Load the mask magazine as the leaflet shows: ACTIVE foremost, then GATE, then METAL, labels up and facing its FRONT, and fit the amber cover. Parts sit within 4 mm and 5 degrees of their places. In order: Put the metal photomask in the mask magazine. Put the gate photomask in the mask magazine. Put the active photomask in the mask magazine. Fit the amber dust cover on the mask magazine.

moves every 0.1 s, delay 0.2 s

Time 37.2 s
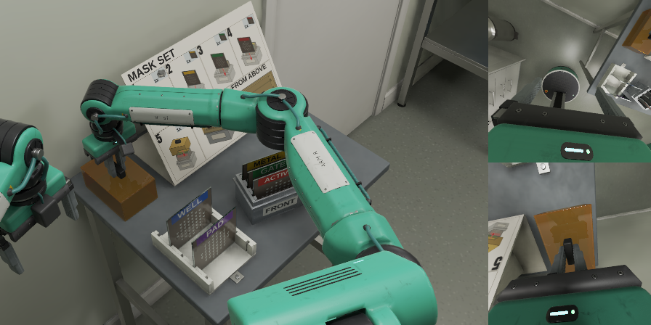C549 R428759470500600500431500427016e520696452 L422694379500600500553500585110e404656289

R501463498500494500500
R502453498501489499500
R502447498502487499500
R503446498502486499500
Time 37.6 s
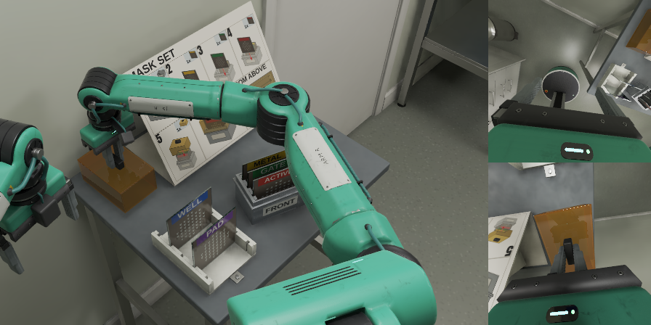C549 R428748470500600500436500423016e520693453 L422694379500600500553500585110e404656289

R508446498501485499500
R516449497502484498500
R526456496502483498500
R535465495502482499500
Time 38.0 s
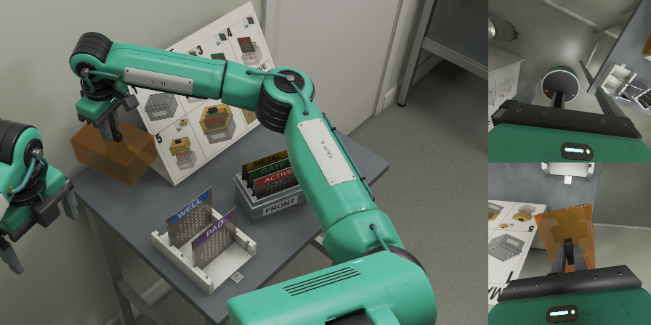C549 R430726470502600502454503411016e520683452 L422694379500600500553500585110e404656289

R544476495502483499500
R550484494502484498500
R552492493501485498500e547499507
R553497493501485498500e547504506
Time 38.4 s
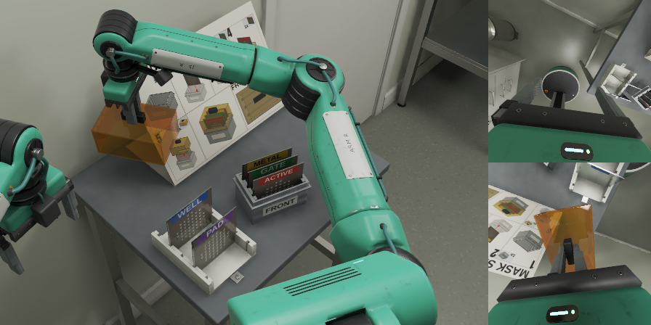C549 R446713468502600507479507403016e533678455 L422694379500600500553500585110e404656289

R554499493501486498500e547509504
R554500493501486498500e548509501
R553500493501487499500
R553499492501487499500
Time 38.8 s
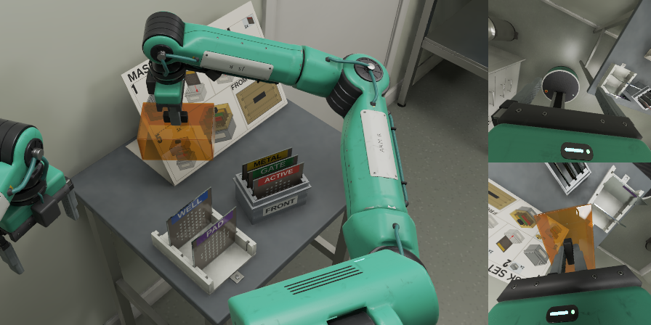C549 R468712466503600509500509400016e554679457 L422694379500600500553500585110e403656289

R554499492501486498500
R554500493501486498500
R553500493501486498500
R553500493501487498500
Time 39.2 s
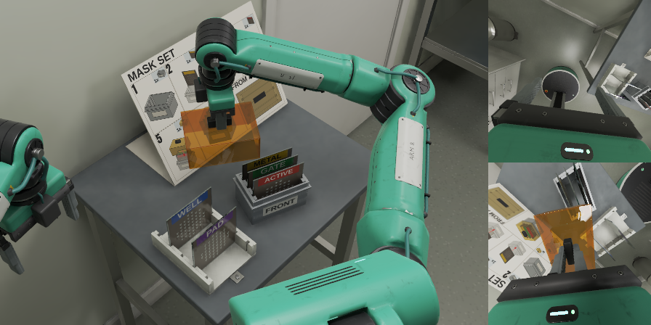C549 R491712464502599512521511403016e576684456 L422694379500600500553500585110e403656289

R549502493501487499500
R543506493501488499500
R528511495
R513513497500498499500
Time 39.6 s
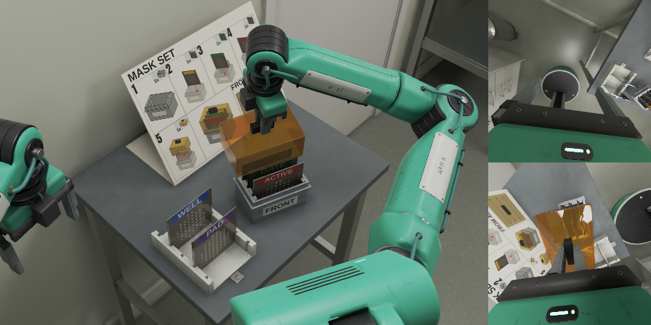C549 R512713462501599514540512409016e596691449 L422694379500600500553500585110e403656289

R503509499
R500503499
hold
hold
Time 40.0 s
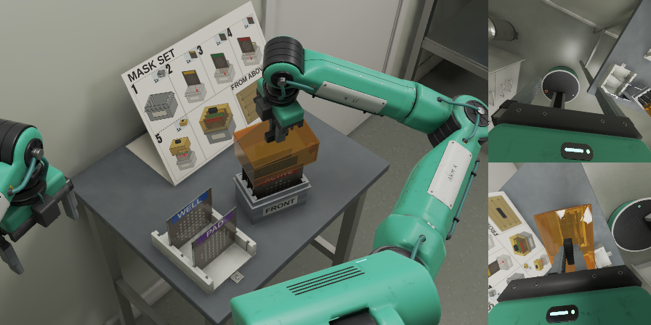C549 R518718461502599514544512411016e604694445 L422694379500600500553500585110e403656289

hold
hold
hold
R500508497
R499519496
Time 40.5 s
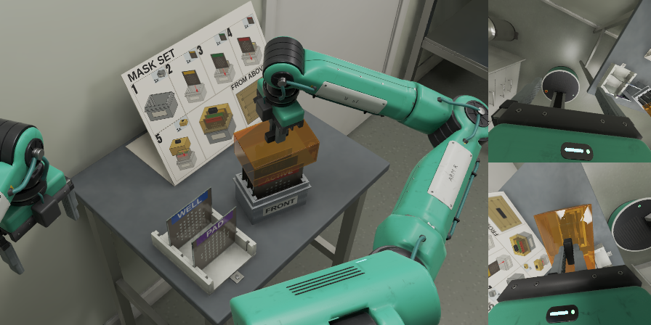C549 R518718461502599514544512411016e604694445 L422694379500600500553500585110e403656289

R499527496
R499528497
R500522497
R501515498
